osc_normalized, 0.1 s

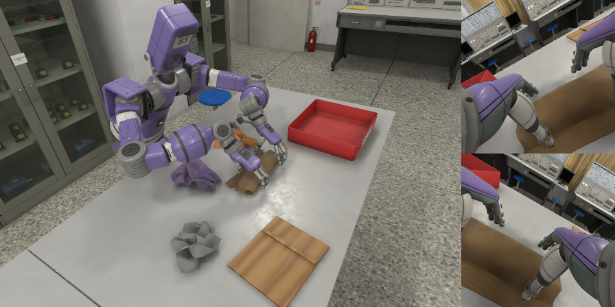R 606 -118 831, 0 14 -99, 100 1 0, 96, tips 16 -10 124, 21 102 125, 4 104 126, -13 104 121. L 604 15 832, 0 -14 -99, -100 -1 0, 96, tips 15 10 124, 21 -102 125, 4 -104 125, -13 -104 122. Base. Camera 1009 -853 1543, -45 67 -59, 84 54 -4

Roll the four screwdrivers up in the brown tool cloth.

[0.000, 0.000, -0.019, 0.000, 0.000, 0.000, -1.00, 0.000, 0.000, 0.000, 0.000, 0.000, 0.000, 0.000, 0.000, 0.000, 0.000, 0.000, 0.000, 0.000, -0.001, -0.022, 0.000, 0.000, 0.000, -1.00, 0.000, 0.000, 0.000, 0.000, 0.000, 0.000, 0.000, 0.000, 0.000, 0.000, 0.000, 0.000, 0.000, 0.000, 0.000]
